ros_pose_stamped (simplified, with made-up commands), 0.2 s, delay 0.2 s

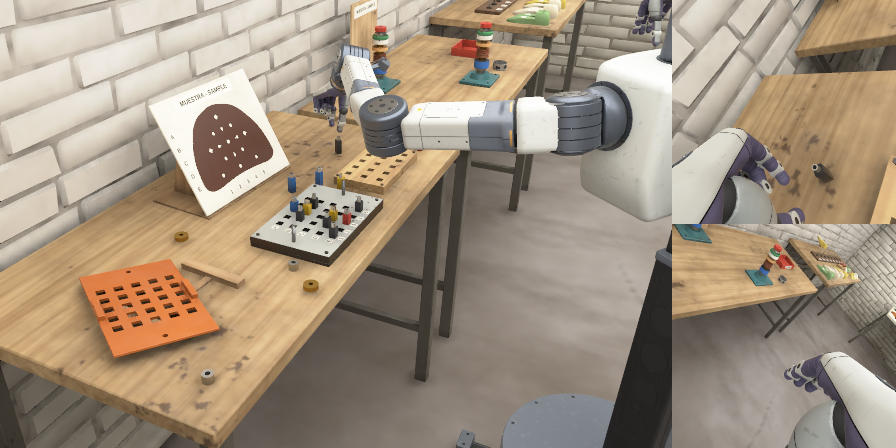R 398 -341 327, 0 0 -100, 88 -48 0, 96, tips 15 -12 123, 21 106 124, 4 106 125, -13 107 122, -28 104 102. L 724 357 101, 0 0 -100, -100 -2 0, 14, tips 15 -27 124, 15 -68 125, 6 -43 74, -10 -40 66, -21 -40 59. Base. Camera -732 1107 726, 77 -40 -49, -46 -89 0
right_pose: {position: {x: 0.3982, y: -0.3408, z: 0.3274}, orientation: {x: 0.859, y: 0.512, z: 0.001, w: 0.001}}
right_gripper: {position: 0.0960}
right_thumb: {thumb_x: 0.0149, thumb_y: -0.0120, thumb_z: 0.1231}
right_index: {index_x: 0.0211, index_y: 0.1056, index_z: 0.1242}
right_middle: {middle_x: 0.0039, middle_y: 0.1063, middle_z: 0.1253}
right_ring: {ring_x: -0.0125, ring_y: 0.1067, ring_z: 0.1216}
right_little: {little_x: -0.0281, little_y: 0.1044, little_z: 0.1022}
left_pose: {position: {x: 0.7240, y: 0.3568, z: 0.1011}, orientation: {x: 0.716, y: -0.698, z: -0.002, w: 0.000}}
left_gripper: {position: 0.0140}
left_thumb: {thumb_x: 0.0150, thumb_y: -0.0265, thumb_z: 0.1245}
left_index: {index_x: 0.0147, index_y: -0.0676, index_z: 0.1251}
left_middle: {middle_x: 0.0065, middle_y: -0.0434, middle_z: 0.0741}
left_ring: {ring_x: -0.0097, ring_y: -0.0399, ring_z: 0.0655}
left_little: {little_x: -0.0209, little_y: -0.0396, little_z: 0.0593}
base: {forward: 0.0000, left: 0.0000, turn_left: 0.000}

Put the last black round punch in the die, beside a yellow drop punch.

right_pose: {position: {x: 0.3976, y: -0.3404, z: 0.3275}, orientation: {x: 0.859, y: 0.512, z: 0.001, w: 0.001}}
left_pose: {position: {x: 0.7604, y: 0.3312, z: 0.0746}, orientation: {x: 0.691, y: -0.723, z: -0.001, w: 0.002}}
left_gripper: {position: 0.0136}
left_thumb: {thumb_x: 0.0152, thumb_y: -0.0264, thumb_z: 0.1238}
left_index: {index_x: 0.0146, index_y: -0.0671, index_z: 0.1250}
left_middle: {middle_x: 0.0064, middle_y: -0.0436, middle_z: 0.0743}
left_ring: {ring_x: -0.0097, ring_y: -0.0399, ring_z: 0.0657}
left_little: {little_x: -0.0207, little_y: -0.0396, little_z: 0.0593}
base: {forward: 0.0001, left: 0.0001, turn_left: 0.000}
